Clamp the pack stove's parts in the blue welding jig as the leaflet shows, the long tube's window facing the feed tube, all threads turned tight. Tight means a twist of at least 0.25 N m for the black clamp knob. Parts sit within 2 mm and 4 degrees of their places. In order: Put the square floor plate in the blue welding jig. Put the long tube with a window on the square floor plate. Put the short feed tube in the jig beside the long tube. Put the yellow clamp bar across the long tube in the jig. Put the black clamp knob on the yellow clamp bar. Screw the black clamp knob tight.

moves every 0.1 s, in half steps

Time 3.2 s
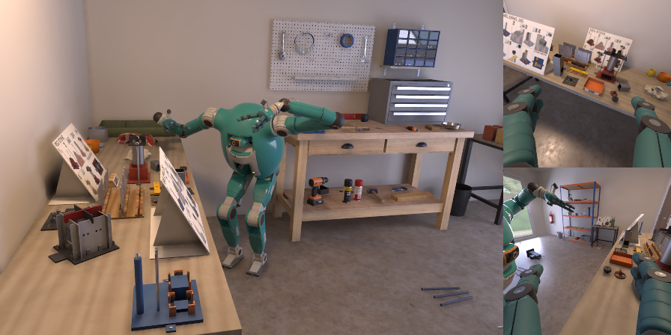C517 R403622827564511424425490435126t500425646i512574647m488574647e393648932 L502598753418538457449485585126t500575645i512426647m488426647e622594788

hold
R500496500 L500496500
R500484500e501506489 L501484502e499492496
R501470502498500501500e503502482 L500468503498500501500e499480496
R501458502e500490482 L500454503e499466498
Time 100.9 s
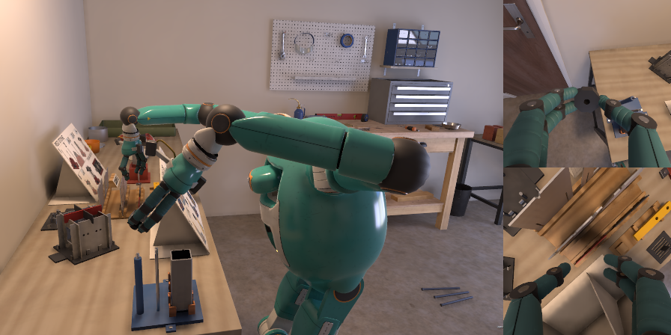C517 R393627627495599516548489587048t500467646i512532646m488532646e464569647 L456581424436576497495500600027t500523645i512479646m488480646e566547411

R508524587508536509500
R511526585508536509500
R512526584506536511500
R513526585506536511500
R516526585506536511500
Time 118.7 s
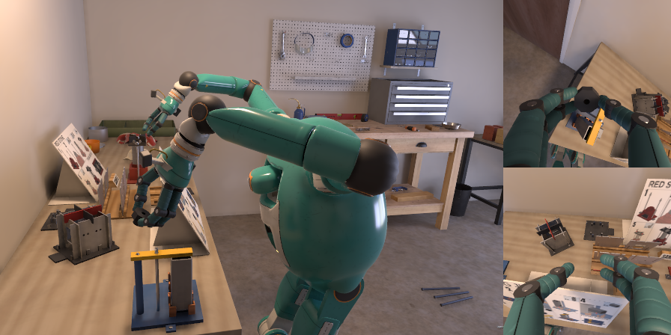C517 R413581615441577475461500592037t500472646i512527647m488527647e506548675 L454584435448586498439465571027t500523645i512478646m488480646e553548410

L497506518519468492500
L497506518518468493500
L497508518518468493500
L497508518518468493500
L496508517518468493500e477496504
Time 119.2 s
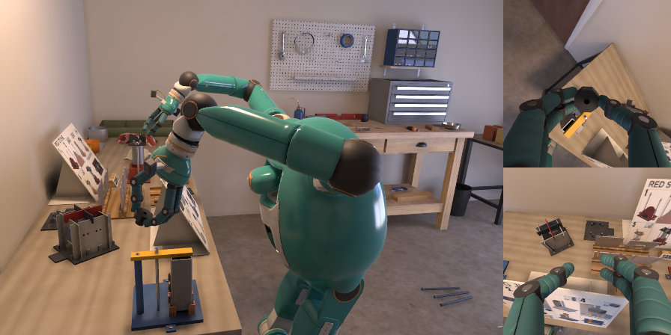C517 R413581615441577475461500592037t500472646i512527647m488527647e506548675 L454586440455589498419460543027t500523645i512478646m488480646e547549410

L494508518518466493500e477494504
L497508518516466492500e478492505
L497512518516468492500e474502506
L496506517515466493500e480500504
L496510517515466493500
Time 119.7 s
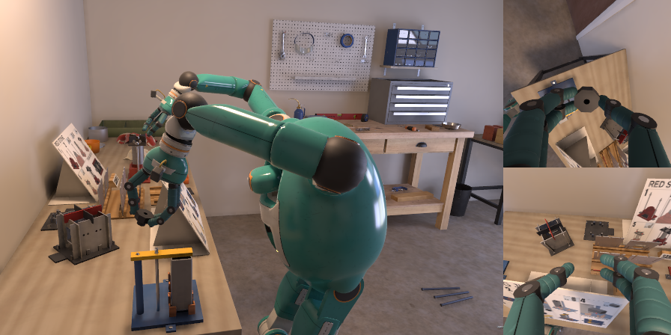C517 R413581615441577475461500592037t500472646i512527647m488527647e506548675 L453589444462592499408462509027t500523645i512478646m488480646e540548412

L496508517513466494500
L497512518514466491500
L497510518514466491500
L496510517512466493500
L497510515512464493500
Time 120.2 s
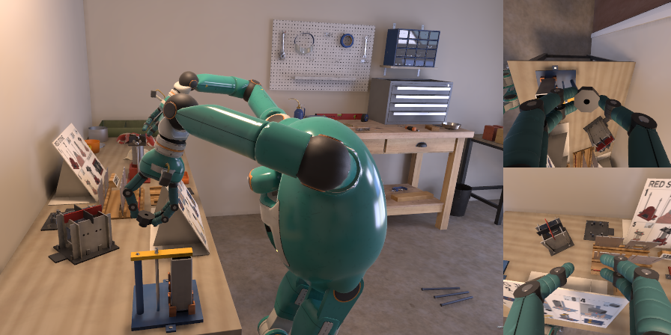C517 R413581615441577475461500592037t500472646i512527647m488527647e506548675 L452591449468595499408469478027t500523645i512478646m488480646e534548413

L496510517512464493500
L496510517512466493500
L496512517509466492500
L497512515509464492500
L497510515509464492500
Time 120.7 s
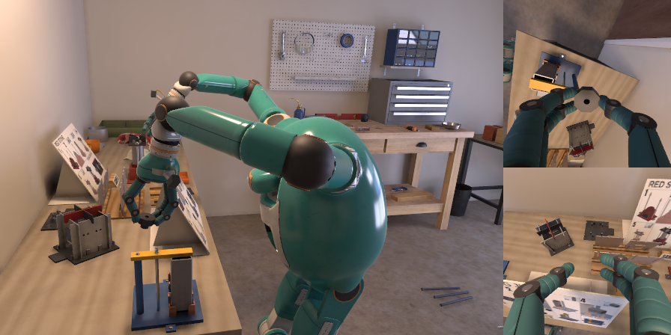C517 R413581615441577475461500592037t500472646i512527647m488527647e506548675 L451595453476597499421480443027t500523645i512478646m488480646e528549415

L497510515509464492500
L496512517509464492500
L496512517509464492500
L496512517508464494500e482496510
L497512515506464492500e485492510
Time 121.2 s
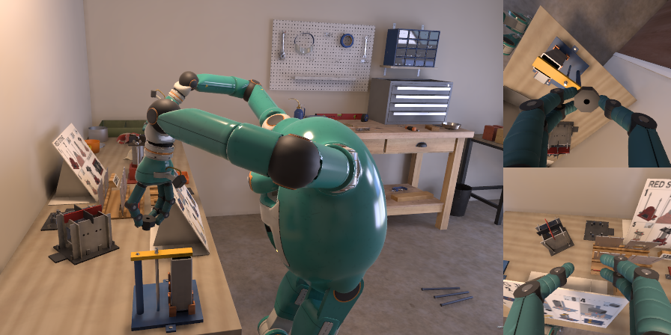C517 R413581615441577475461500592037t500472646i512527647m488527647e506548675 L450598458483598500444490418027t500523645i512478646m488480646e523549418

L497512515506464492500e481498511
L497510515506464492500
L497514515506464492500
L497514515504464492500
L496512514504464492500
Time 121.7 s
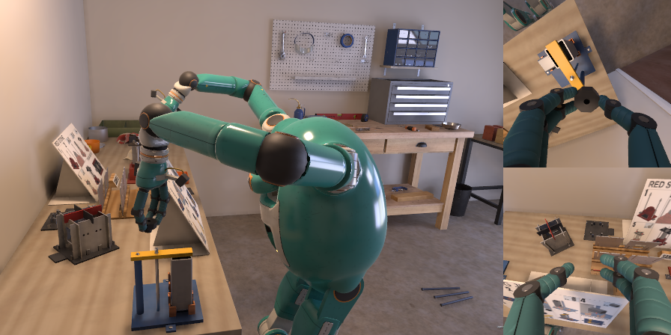C517 R413581615441577475461500592037t500472646i512527647m488527647e506548675 L449601462490600500474498403027t500523645i512478646m488480646e517549421

L496512514504464492500
L496512514504462492500
L497514515502462493500
L497512513502466493500
L499508508502480496500
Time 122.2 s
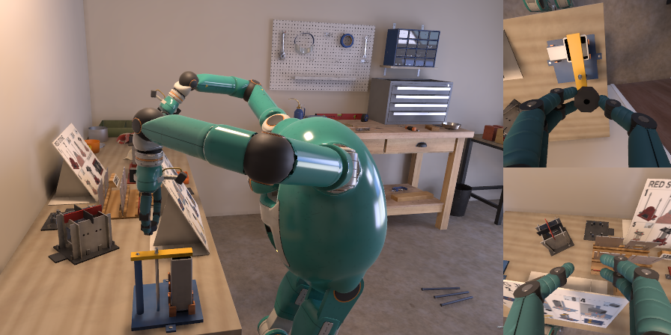C517 R413581615441577475461500592037t500472646i512527647m488527647e506548675 L448605466497600501508501400027t500523645i512478646m488480646e512550424

hold
L500500500500500500500
hold
L498502501500498500500
L498506507500484497500
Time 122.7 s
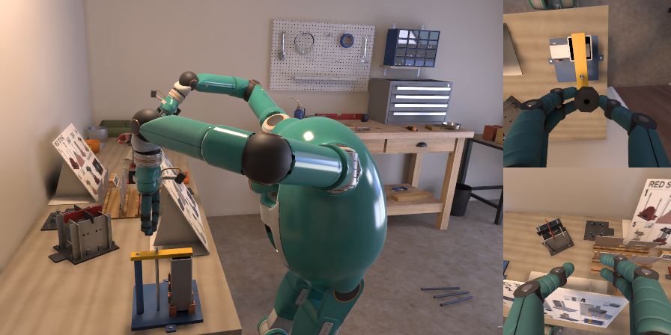C517 R413581615441577475461500592037t500472646i512527647m488527647e506548675 L448605466498600501514501401027t500523645i512478646m488480646e512550424

L498510510499472493500
L498508510501476494500
L498506507500484497500
hold
L500502500502498499500
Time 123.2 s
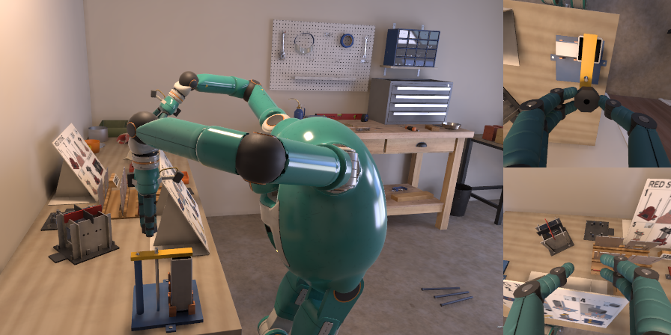C517 R413581615441577475461500592037t500472646i512527647m488527647e506548675 L448607468501600501529500404027t500523645i512478646m488480646e509551426

L500500500
L500500500500500500500
hold
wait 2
L509516505498502501500
L519532510
